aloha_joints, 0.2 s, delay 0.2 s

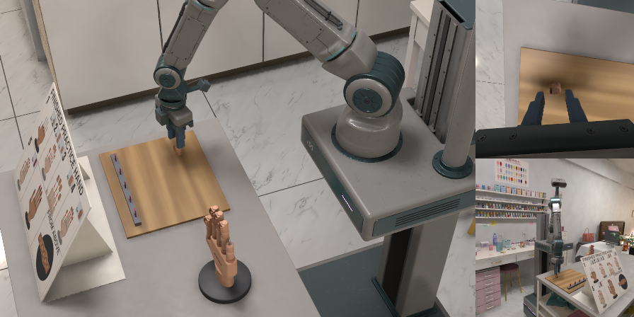R joints 42 47 6 109 -10 24 138, 440 -294 60, 1 0 -100, -22 98 0, 33. Torso joints 602. Base. Camera 796 1143 1470, -24 -66 -71, -93 35 -1
[0.741, 0.814, 0.103, 1.909, -0.174, 0.422, 2.409, 0.30, 0.602, 0.000, 0.000, 0.000]

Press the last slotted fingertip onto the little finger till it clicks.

[0.723, 0.882, 0.082, 1.897, -0.168, 0.363, 2.412, 0.30, 0.603, 0.000, 0.000, 0.000]
